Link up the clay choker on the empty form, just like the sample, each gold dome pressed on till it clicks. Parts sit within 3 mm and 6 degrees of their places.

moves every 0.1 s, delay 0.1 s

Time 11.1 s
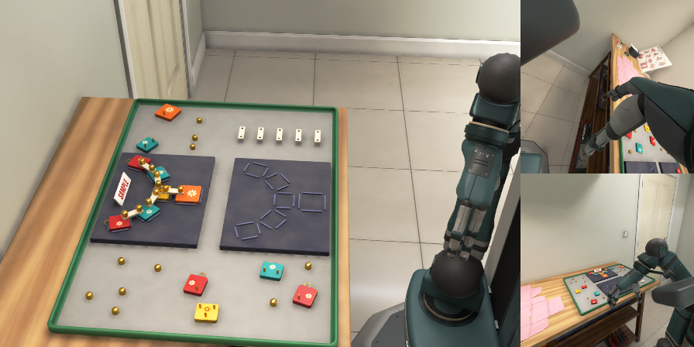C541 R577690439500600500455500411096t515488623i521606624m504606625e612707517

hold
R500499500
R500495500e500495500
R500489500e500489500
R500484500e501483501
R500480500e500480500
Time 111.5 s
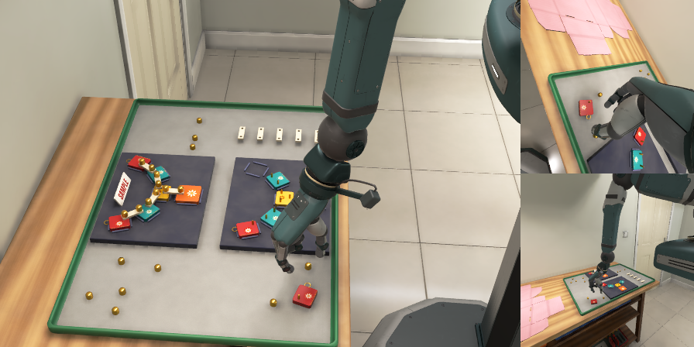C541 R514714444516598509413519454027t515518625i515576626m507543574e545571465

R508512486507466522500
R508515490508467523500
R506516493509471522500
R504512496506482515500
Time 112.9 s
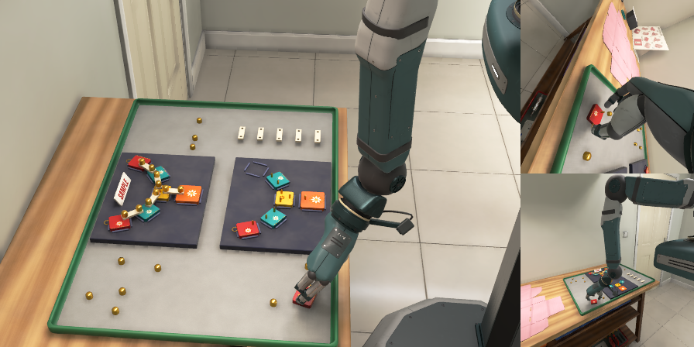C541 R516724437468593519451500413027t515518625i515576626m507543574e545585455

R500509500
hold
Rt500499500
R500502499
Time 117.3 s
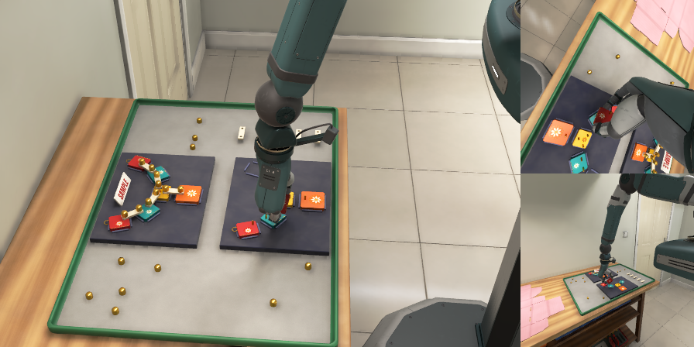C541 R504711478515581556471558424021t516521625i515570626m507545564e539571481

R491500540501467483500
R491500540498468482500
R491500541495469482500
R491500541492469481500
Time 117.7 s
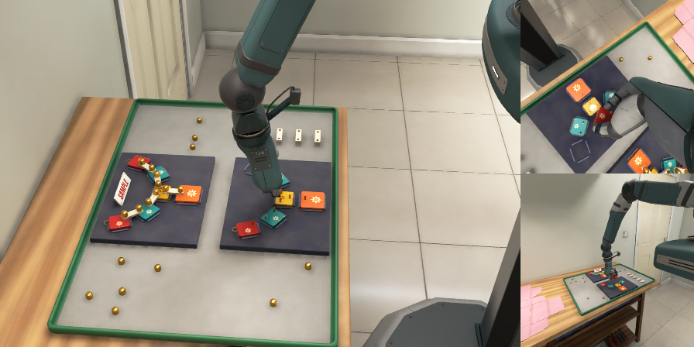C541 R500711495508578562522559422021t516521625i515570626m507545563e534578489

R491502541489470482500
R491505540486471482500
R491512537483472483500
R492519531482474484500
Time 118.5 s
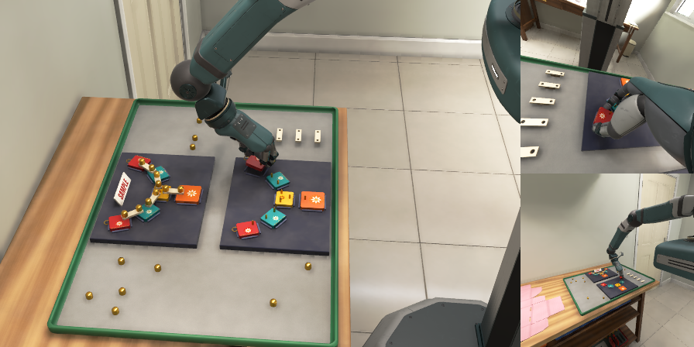C541 R495721520509594532585509449021t516521625i515570626m507545563e529609509

Rt499506499i501494499m500500502
Rm500500503
Rm500499503
Rm500499503
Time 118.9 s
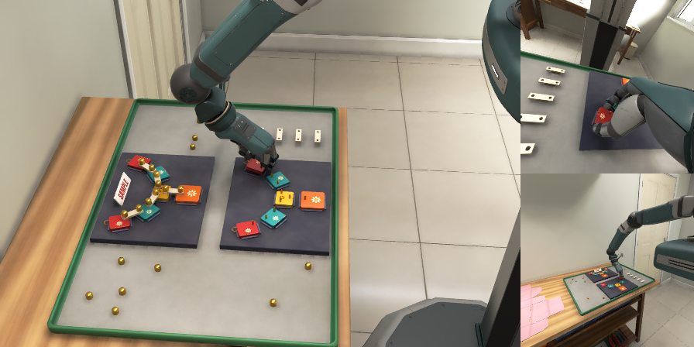C541 R494722519509595531586509450021t515521625i515570626m507544565e529611508

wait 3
R499500501
R498501501499499501500
R499503501
R500504500
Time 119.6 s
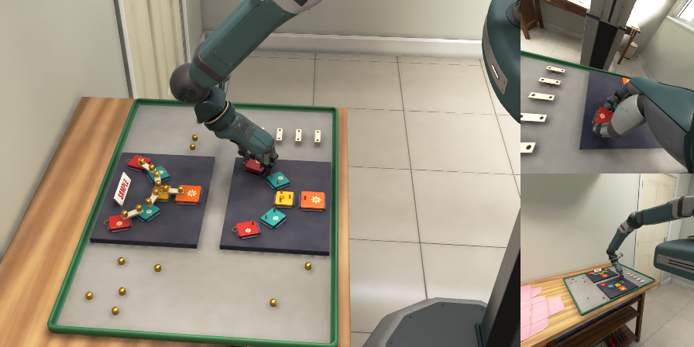C541 R494722519507595531587509451021t514521625i515570626m507543568e529611509

hold
R500502499
R501501497501500500500
R502501496
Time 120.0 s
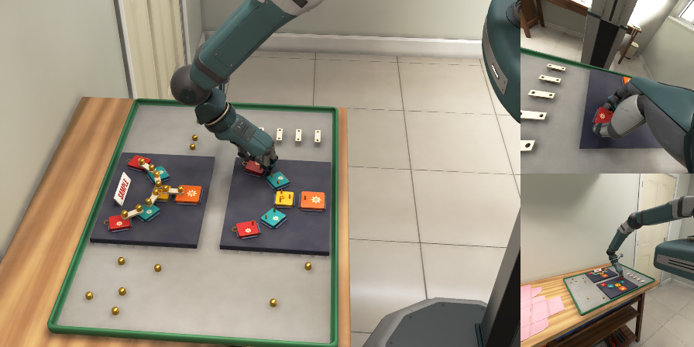C541 R494723519507595531587509451021t514521625i515570626m507543568e529612509

hold
hold
R500500499
hold
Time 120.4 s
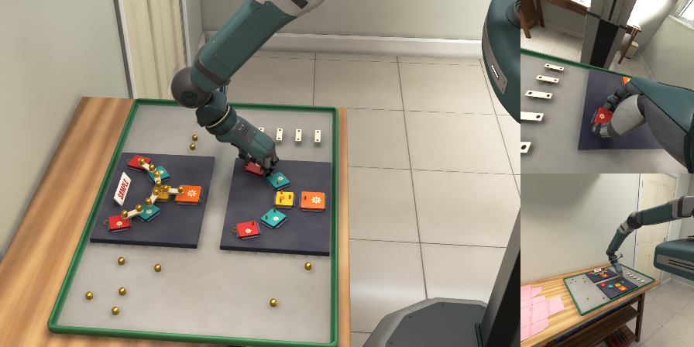C541 R494723518508595531587509451021t515520625i515569626m507543568e529612508

hold
hold
Rt500505499i500496499
Rt500502500i500499500
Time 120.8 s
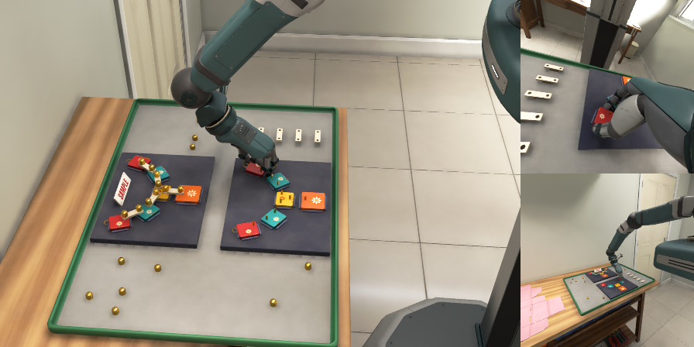C541 R494723518507595531587509451021t515520625i515569626m507543568e529612508

Rt500499500i500501500
Rt500497500i500503500
Rt500496500i500504500
hold
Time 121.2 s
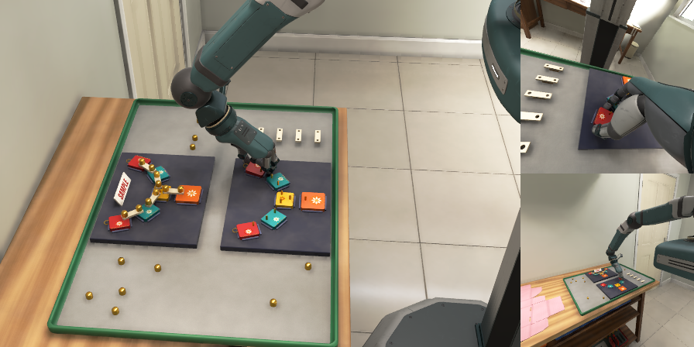C541 R494723518507595531587509451025t515518625i515572626m507543568e529612508

Rt501500500i500503500m500500502
Rt500502500m500500504
R500499500m499500505
R500495500
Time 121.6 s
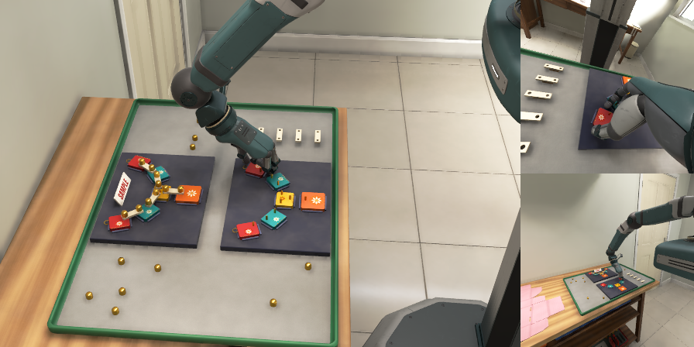C541 R494723518507595531587509451027t515518625i515575626m507543570e529612508

R500490501500500499500t500501500m500500503
R496487502500501494500
R493486503499501490500i500499500m500500501
R494492503499501492500
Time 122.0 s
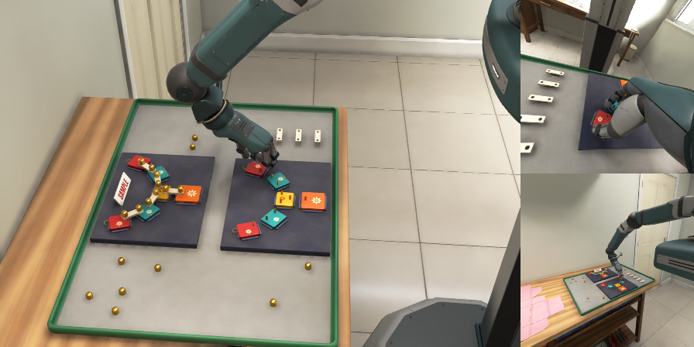C541 R494719519512594531587505450026t515519625i515575626m507543574e529612508

R498497501500500496500
hold
hold
R502492502508509506500t500507500i500492500
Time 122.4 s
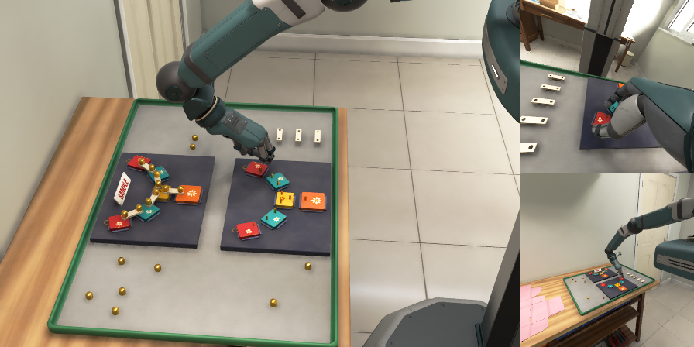C541 R493718519518594531587500450026t515519625i515575626m506543574e530619508

R505484504515518513500t501506499i501493499
R510482508518525517500t502524494i503476493m500500498
R514489512517528517500t500505500i500494500m500500501
R514495515516531517500m500500501
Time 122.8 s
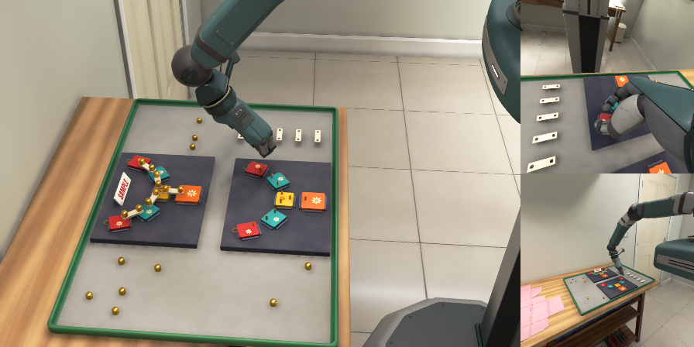C541 R495713521511589545569526432004t516533622i517559623m506543573e529600509

R513497516514532517500t499496502i498506503
R513499517513532516500t501515495i502485494m500500499
R513499517511533516500t500501500i500498500m500501500
R513500517509534517500i500503501
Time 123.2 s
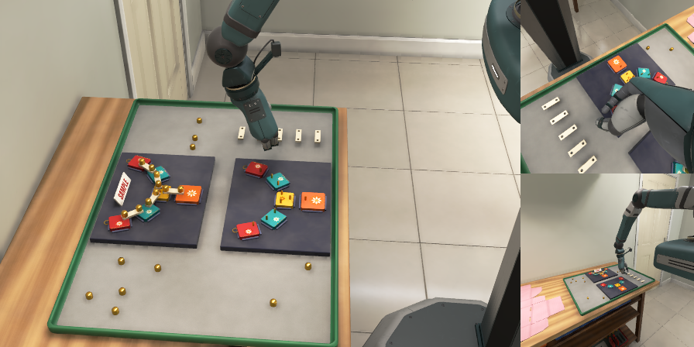C541 R501711528515581556524552418000t516537622i517555623m506543574e532584513

R512500516508534517500m500500501
R512500516506534517500
R512500516505534517500
R512501517503534517500
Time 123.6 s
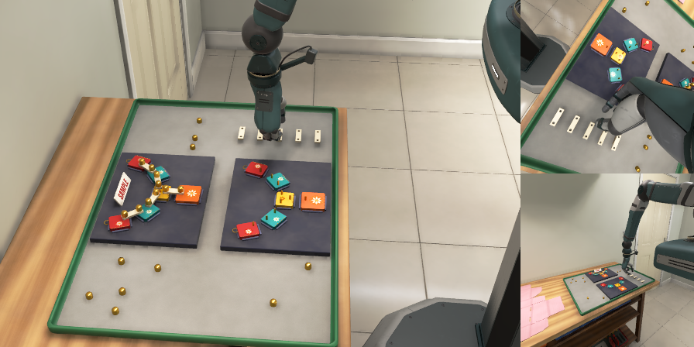C541 R506711535523580556471560426007t515531624i516562625m506544575e537574519

R512501517502534518500
R512502517501534518500
R512503517500534519500
R512504517499533519500
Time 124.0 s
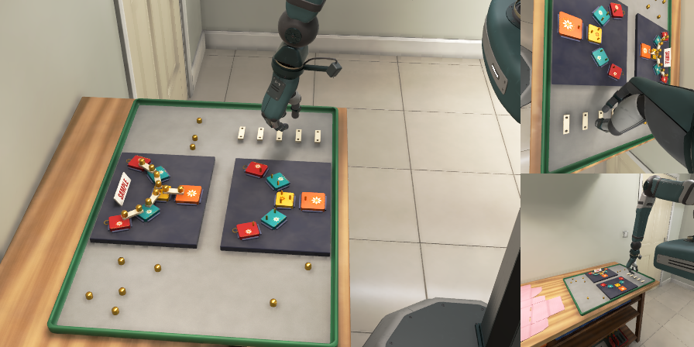C541 R511712541528585545427549453008t515531624i516562625m506543575e541569525

R512505517498533520500
R513509516497532520500
R512512515496531521500
R510516512495530522500
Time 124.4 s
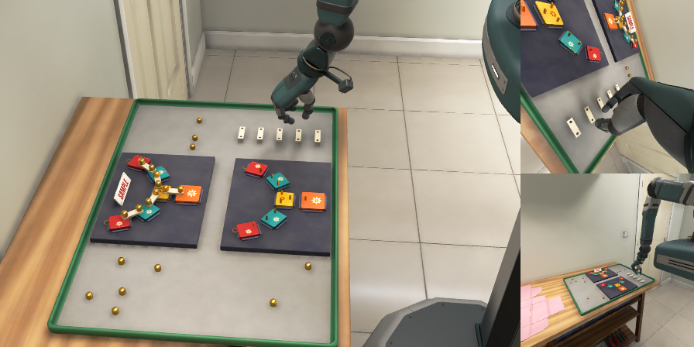C541 R516715547520593530403523492008t515531624i516562625m506543575e543570532

R507517508494526521500
R504512504496516514500
R502505502
hold
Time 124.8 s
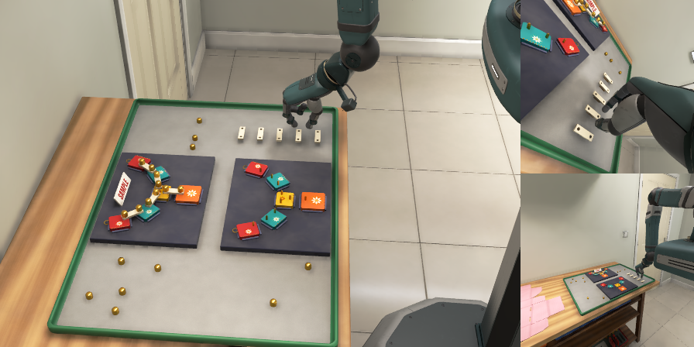C541 R518721549505598520402500521008t515531624i516562625m506543575e541580538

R500500500
hold
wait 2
R496506497500499500500
R493512495500498500500
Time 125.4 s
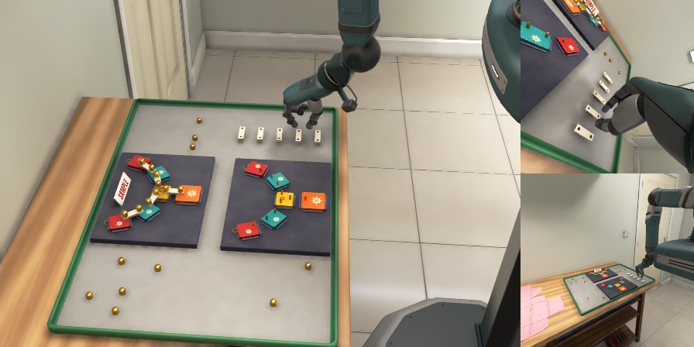C541 R518721549504598520402500521008t515531624i516562625m506543575e541580538

R494515496
R497514498
R500508499
R500503499
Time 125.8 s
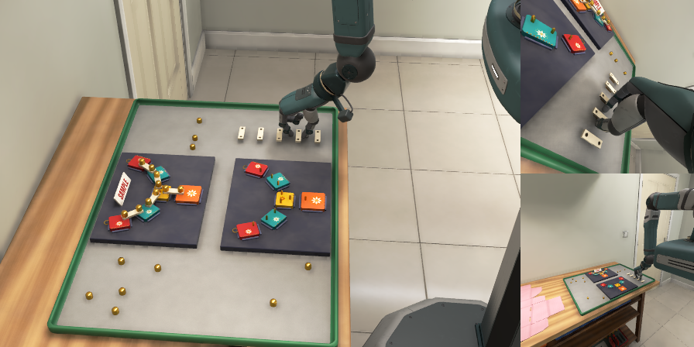C541 R516727548504598520402500519008t515531624i516562625m506543575e539586537

hold
hold
Rt500505500i500495500
hold
Rt500505500i500495500
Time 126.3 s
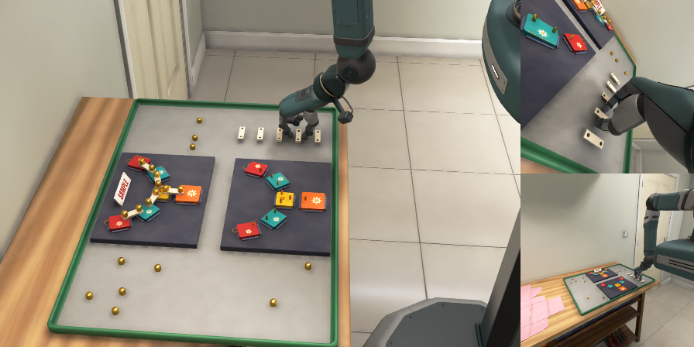C541 R516727548504598520402500519007t515531624i516562626m506543575e539587537

Rt500504500i501494500
Rt500501499i500497499m500500499
Rm500500498
R500501500502498500500m500500497
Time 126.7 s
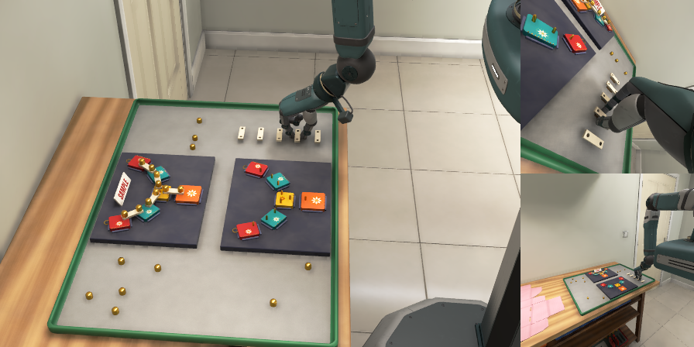C541 R516727548504598520402500519002t515534625i516558626m506543575e539586537

R500500499507491500500i500499499
R501500498513483499500
R501501497517480499500
R502502497517480500500
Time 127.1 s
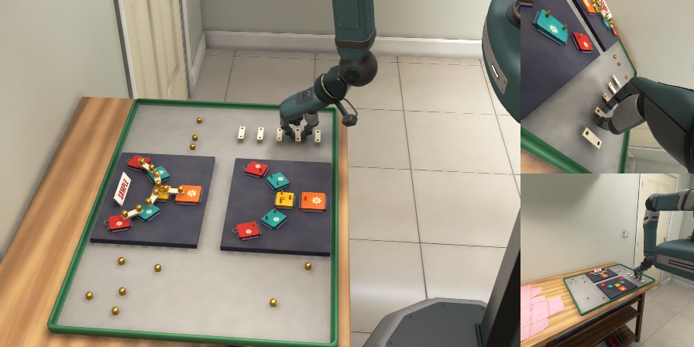C541 R516727548502596529400500507002t515533624i516558625m506543572e538588537

R502502497517482501500
R502502497517484502500
R502502497517485504500
R502502497516487504500
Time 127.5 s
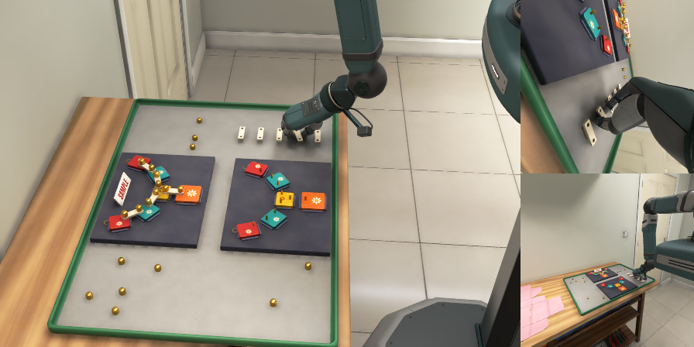C541 R516727548490586551402500481002t515534624i516558625m506543572e537593535

R501501498510492503500
hold
hold
hold
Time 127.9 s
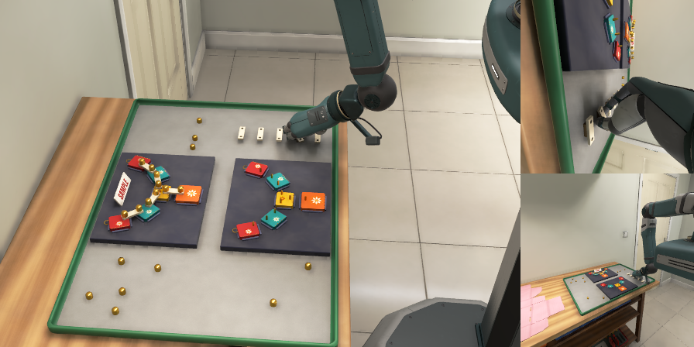C541 R516727547480576561405500469002t515534624i516558625m506543572e535598534

R501500501500500500500t500501500i500499500
Rt500499500i500499500
R500500500t500498500i500502500
Rt500498500
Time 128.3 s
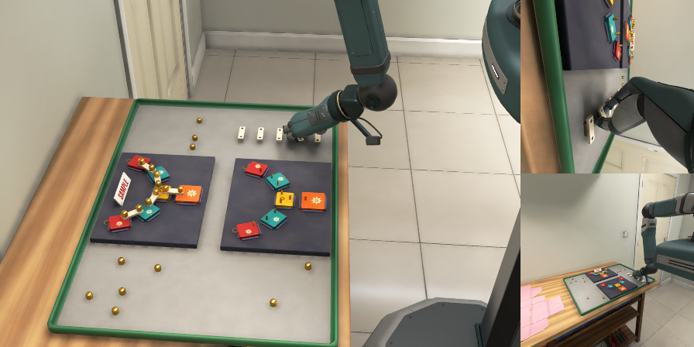C541 R516727547480576562405500470003t515533624i516558625m506543572e535598534

hold
Ri499503500m500500501
R500498500
R500494500m500500502
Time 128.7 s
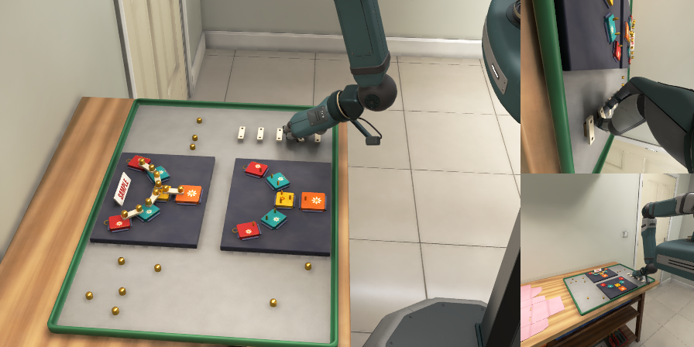C541 R516727547480576561405500470005t515532624i516560625m506543572e535598534

R500491500
R500489500i500501500
R500490500
hold
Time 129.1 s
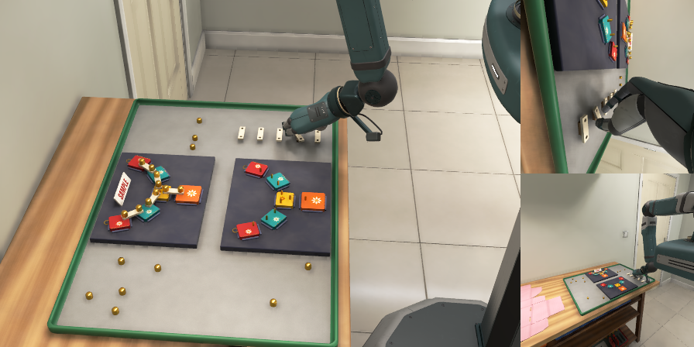C541 R516724547480576561405500470006t515532624i515562625m506543574e536595534

hold
hold
R499498502490508498500t500487500i499513500
R498496504480516496500t500484500i499516500
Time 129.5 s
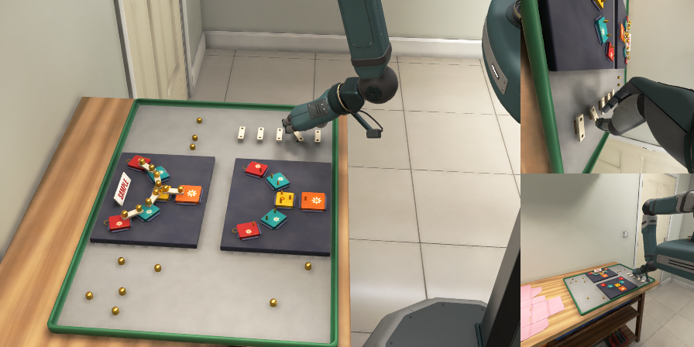C541 R516723547480576561405500470007t515531624i516562625m506544574e536594534

R498495504476521496500i500513500
R499496503476523497500
R500496503477524499500
R500497504479525501500
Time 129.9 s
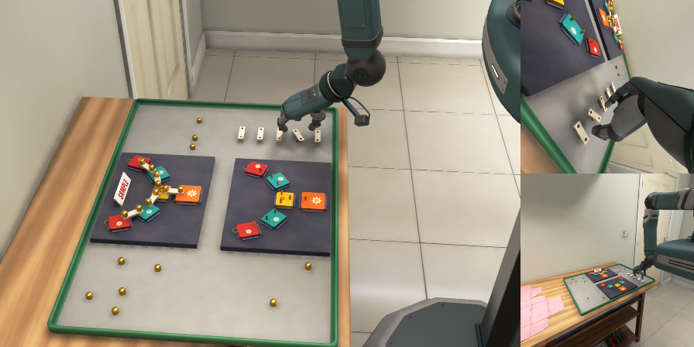C541 R516722548498592539400499496029t515516624i515577625m506544574e539584535

R501498504480526503500
R502498503481527505500
R502498503482527507500
R503499503483527508500
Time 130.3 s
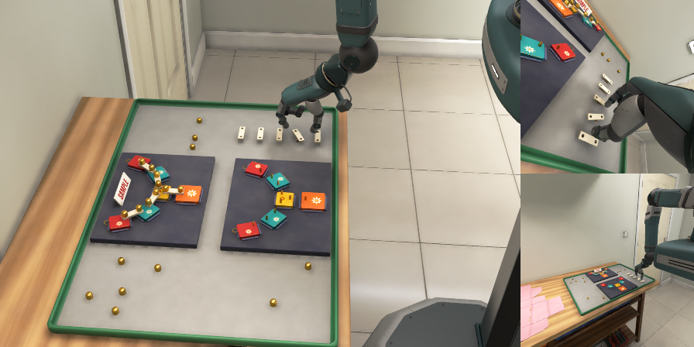C541 R517721548503599510405500533030t515515624i515577625m506544574e541580538

R504500503484527510500
R505501503485526511500
R506501502486526513500
R506501501486526515500
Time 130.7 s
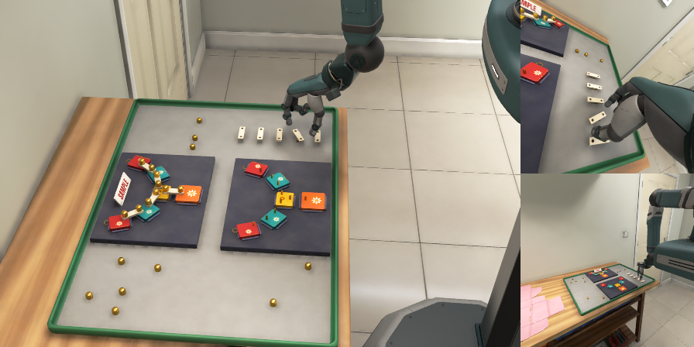C541 R517721548489599488425500566030t515515624i515577625m506544574e542582541

R507501500487525518500
R506501501489522518500
R504501501493514512500
R502501500
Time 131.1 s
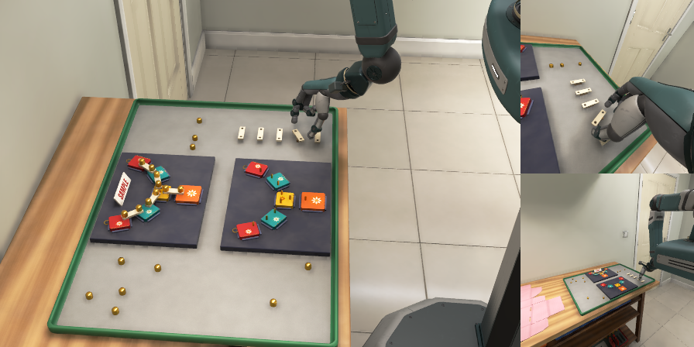C541 R519721548461590479452500587030t515515624i515577625m506544574e542589544

hold
hold
hold
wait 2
R495506502501499499500
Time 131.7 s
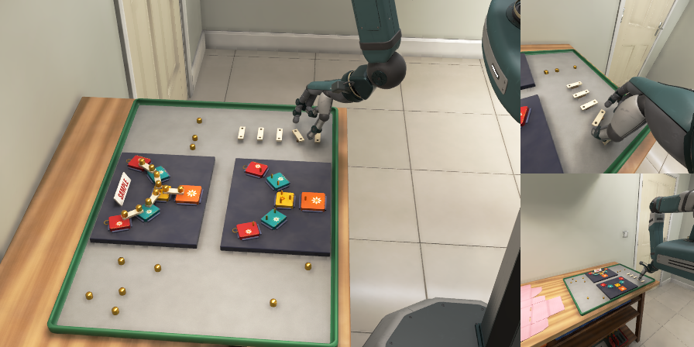C541 R519721548456587479456500590030t515515624i515577625m506544574e542591544

R491512504501497498500
R492515503501497497500
R497513501
R500508500
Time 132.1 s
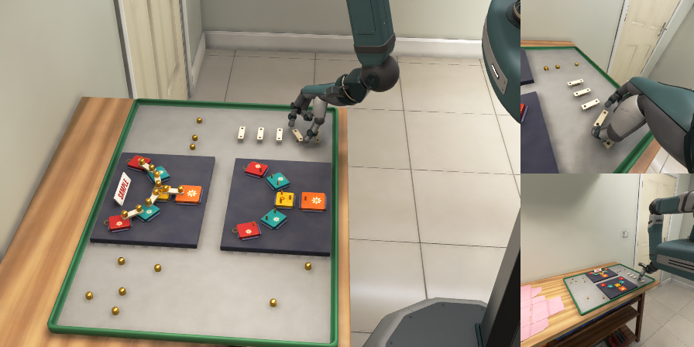C541 R517725549459589478453500588030t515515624i515577625m506544574e541593544

hold
hold
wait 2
Rt501505500i500495500
hold
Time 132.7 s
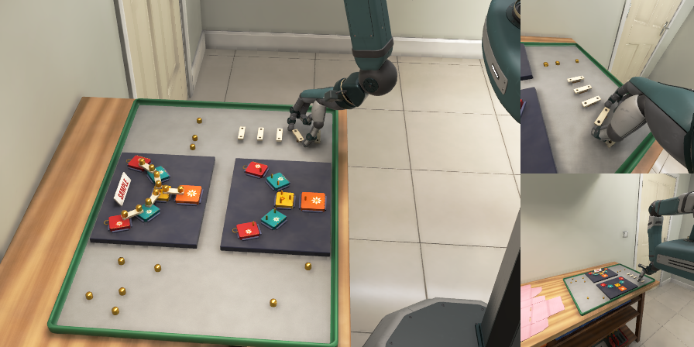C541 R517727549460589478453500588030t515515624i515577625m506544574e541595544

Rt500505500
Rt500500501i500499500
Rt500503500i500496500m500500499
Rt500504499i500495499m500500497
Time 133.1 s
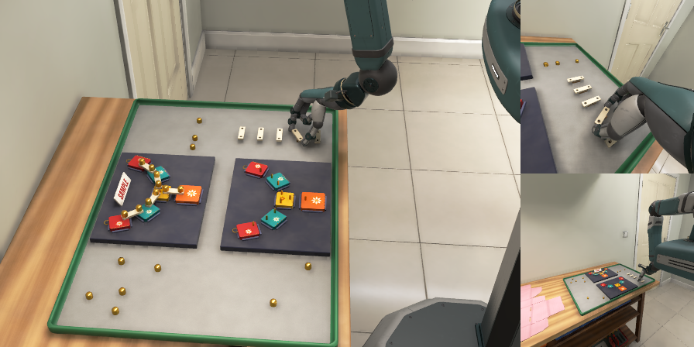C541 R517727549460589478453500588025t515519624i515574625m506543574e541595544

R500495500t500506499i500494499
R500487500501499499500m500500497
R496479493501496499500m500500497
R490476481502491497500m500500497
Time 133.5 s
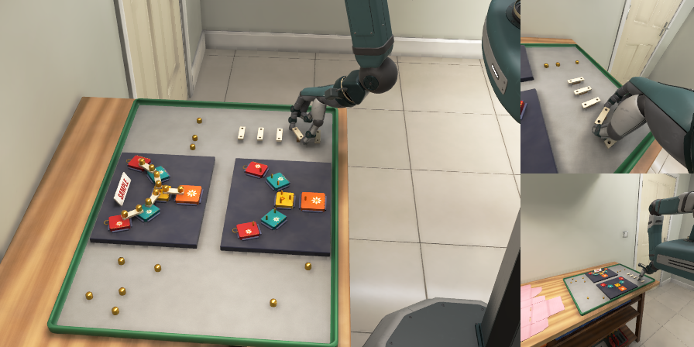C541 R517725549460589478452500588024t515519624i515573625m506544571e541593544

R482479468503486496500m500500497
R477485459503483496500
R475492454503482496500
R474496452503481496500
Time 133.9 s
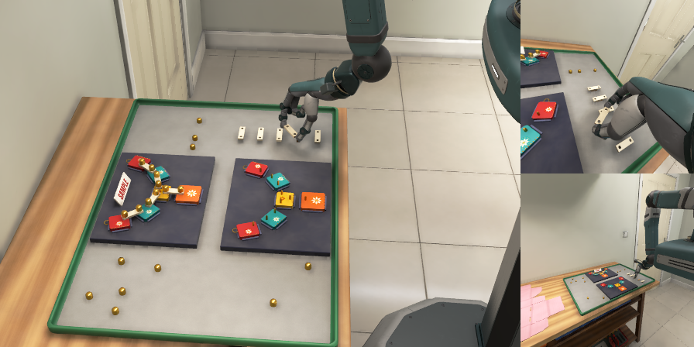C541 R511717538468592476438499579024t515519624i515573625m506544567e539583534

R475499453503482497500
R476501455503483497500
R481506464502487498500
R488511477502491499500
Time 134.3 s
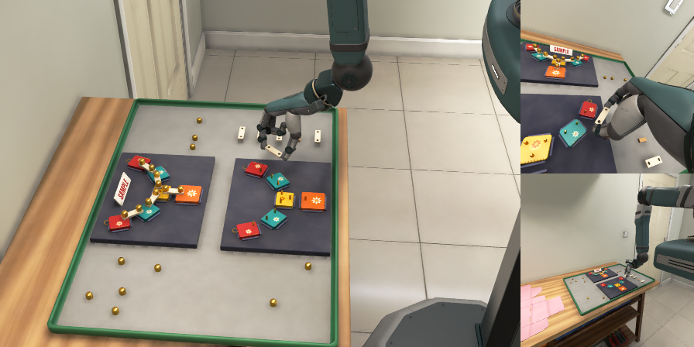C541 R501716519480594473420500560024t515519624i515573625m506544567e535580519

R495512488
R498507496500498500500
hold
R500500499500500500500
